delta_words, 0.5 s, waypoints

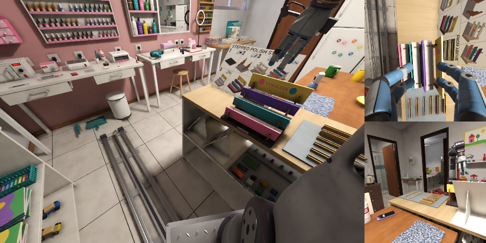R 363 124 481, -1 96 29, 76 -18 62, 48, tips 18 -32 146, 18 32 146, -18 32 146, -18 -32 146. Base. Camera 407, 0 66 75, 100 0 0

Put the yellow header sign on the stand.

R left 37 up 16 near 63 cw 1 tipright 6 open 1t500500500i500500500m500500500r500500500 B500500500
